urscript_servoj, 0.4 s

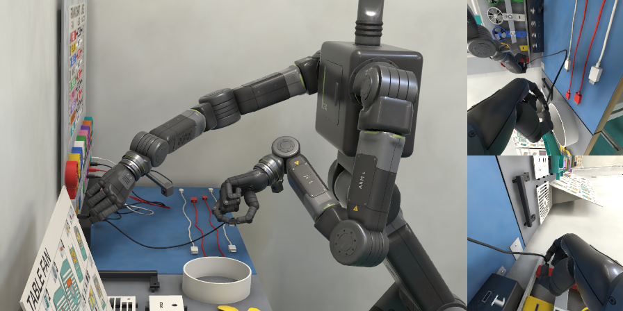R joints 69 0 -87 52 56 -21 -46, 642 139 97, 76 4 -65, -5 100 0, 0, tips 17 36 106, 18 58 108, 6 43 74, -10 40 66, -21 39 60. L joints 9 16 -58 129 -47 -110 5, 320 153 95, 20 74 -65, -97 26 1, 5, tips 18 -33 106, 19 -61 108, 6 -45 62, -10 -43 56, -22 -42 51. Torso joints 339. Base. Camera 546 1599 601, -15 -96 -23, -99 14 6
servoj([1.1982, -0.0049, -1.5129, 0.9112, 0.9734, -0.3635, -0.8047]) # right
rq_move(255) # right
set_thumb([0.017, 0.036, 0.106]) # right
set_index([0.018, 0.058, 0.108]) # right
set_middle([0.006, 0.043, 0.074]) # right
set_ring([-0.010, 0.040, 0.066]) # right
set_little([-0.021, 0.039, 0.060]) # right
servoj([0.1564, 0.2749, -1.0161, 2.2530, -0.8206, -1.9217, 0.0819]) # left
rq_move(243) # left
set_thumb([0.018, -0.033, 0.106]) # left
set_index([0.019, -0.061, 0.108]) # left
set_middle([0.006, -0.045, 0.062]) # left
set_ring([-0.010, -0.043, 0.056]) # left
set_little([-0.022, -0.042, 0.051]) # left
set_torso([0.339])
set_base([0.000, 0.000, 0.0000])

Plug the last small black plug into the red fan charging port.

servoj([1.2087, -0.0155, -1.5227, 0.8802, 1.0293, -0.3516, -0.8493]) # right
set_thumb([0.018, 0.037, 0.105]) # right
set_index([0.018, 0.053, 0.107]) # right
set_little([-0.021, 0.039, 0.059]) # right
rq_move(255) # left
set_thumb([0.019, -0.043, 0.101]) # left
set_index([0.020, -0.052, 0.103]) # left
set_little([-0.021, -0.042, 0.051]) # left
set_base([0.000, 0.000, 0.0001])
